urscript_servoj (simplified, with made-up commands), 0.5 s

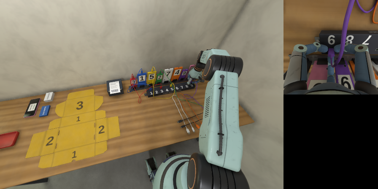R joints 32 60 55 5 58 -95, 539 -358 817, 0 1 -100, 51 86 0, 19, tips 0 -17 132, 15 9 132, -15 9 132. Torso joints 270. Base. Camera 44 192 1509, 56 -14 -82, -24 -97 0
servoj([0.5647, 1.0557, 0.9656, 0.0949, 1.0065, -1.6527])
rq_move(222)
set_thumb([0.000, -0.017, 0.132])
set_index([0.015, 0.009, 0.132])
set_middle([-0.015, 0.009, 0.132])
set_torso([0.270])
set_base([0.000, 0.000, 0.0000])

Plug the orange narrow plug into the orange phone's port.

servoj([0.5680, 1.0141, 0.9823, 0.0935, 1.0308, -1.6529])
rq_move(208)
set_thumb([0.000, -0.021, 0.133])
set_index([0.018, 0.011, 0.133])
set_middle([-0.019, 0.011, 0.133])
